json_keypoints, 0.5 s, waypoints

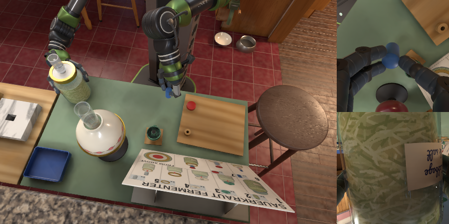R 440 -176 841, 49 80 -34, -85 52 0, 100, tips 0 -58 145, 12 59 147, -12 59 147. L 331 202 944, 0 1 -100, 54 84 1, 14, tips 0 15 145, 12 -16 146, -12 -16 146. Base. Camera 661 332 1534, -39 -14 -91, -46 89 6
{"right": {"points": [381.7, -272.7, 882.3, 491.4, -207.5, 841.0, 388.9, -145.1, 841.6], "thumb": [0.0, -58.4, 145.1], "index": [11.5, 58.7, 146.6], "middle": [-11.5, 58.8, 146.6]}, "left": {"points": [330.6, 200.8, 1064.1, 339.7, 216.0, 944.2, 321.3, 187.3, 944.0], "thumb": [0.0, 15.4, 144.8], "index": [11.5, -15.9, 146.0], "middle": [-11.5, -15.5, 146.4]}, "base": [0.0, 0.0, 0.000]}

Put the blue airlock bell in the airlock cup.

{"right": {"points": [381.7, -272.3, 881.9, 485.2, -203.2, 840.7, 395.1, -148.4, 841.3], "thumb": [0.0, -24.3, 143.7], "index": [11.5, 30.5, 146.6], "middle": [-11.5, 30.2, 146.6]}, "left": {"points": [381.1, 28.9, 1141.9, 390.2, 32.9, 1021.9, 371.7, 23.9, 1022.0], "thumb": [0.0, 9.0, 142.6], "index": [11.5, -10.8, 144.3], "middle": [-11.5, -9.3, 144.4]}, "base": [0.1, -0.1, 0.000]}
